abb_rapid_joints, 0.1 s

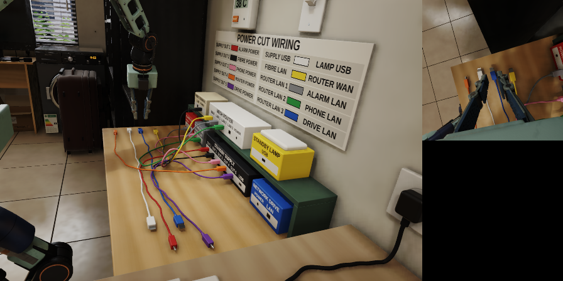R joints -19 41 23 98 0 31 -54, 451 390 820, 1 32 -95, 100 -3 0, 24. Torso joints 289. Camera 307 -652 1129, 36 86 -36, 93 -36 8
MoveAbsJ [-19.1,41.3,22.6,98.5,0.3,31.0,-53.6], vmax, fine, tool0;
g_MoveTo 24.0;
Set_torso [289.0];

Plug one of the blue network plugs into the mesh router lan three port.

MoveAbsJ [-17.9,43.2,23.8,98.1,-0.3,30.5,-56.5], vmax, fine, tool0;
